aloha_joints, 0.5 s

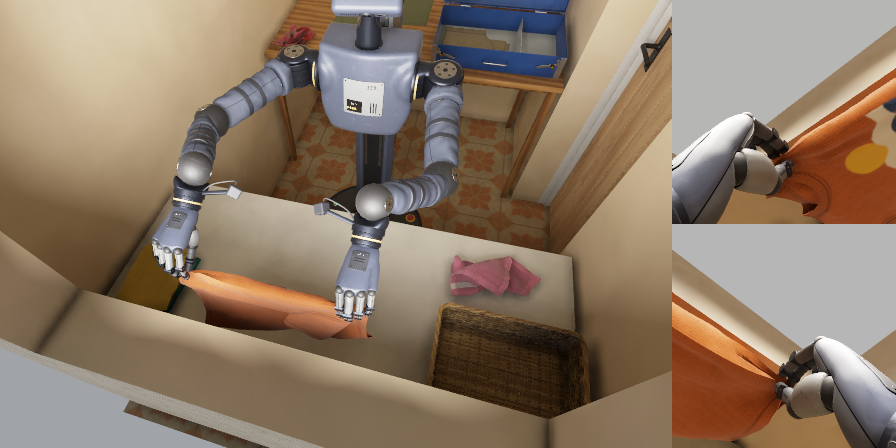R joints 89 30 -63 63 47 -61 32, 794 -236 357, 37 0 -93, 93 -1 37, 0, tips 17 47 120, 21 61 126, 4 57 124, -13 54 122, -27 56 109. L joints 79 9 -36 59 21 -72 26, 796 125 358, 37 0 -93, -93 1 -37, 0, tips 16 -45 122, 20 -60 125, 4 -57 125, -12 -53 122, -28 -55 109. Torso joints 659. Base. Camera 1087 228 1110, -53 -20 -82, -27 96 -6
[1.383, 0.158, -0.636, 1.037, 0.358, -1.257, 0.454, 0.00, 0.016, -0.045, 0.122, 0.020, -0.060, 0.125, 0.004, -0.057, 0.125, -0.012, -0.053, 0.122, -0.028, -0.055, 0.109, 1.549, 0.526, -1.095, 1.099, 0.815, -1.069, 0.556, 0.00, 0.017, 0.047, 0.120, 0.021, 0.061, 0.126, 0.004, 0.057, 0.124, -0.013, 0.054, 0.122, -0.027, 0.056, 0.109, 0.659, 0.000, 0.000, 0.000]

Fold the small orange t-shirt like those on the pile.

[1.383, 0.158, -0.636, 1.037, 0.358, -1.257, 0.454, 0.00, 0.019, -0.068, 0.109, 0.020, -0.041, 0.118, 0.004, -0.049, 0.121, -0.012, -0.053, 0.122, -0.028, -0.055, 0.109, 1.549, 0.527, -1.095, 1.100, 0.815, -1.069, 0.557, 0.00, 0.019, 0.068, 0.109, 0.020, 0.042, 0.118, 0.005, 0.050, 0.121, -0.013, 0.055, 0.122, -0.027, 0.056, 0.109, 0.659, 0.000, 0.000, 0.000]
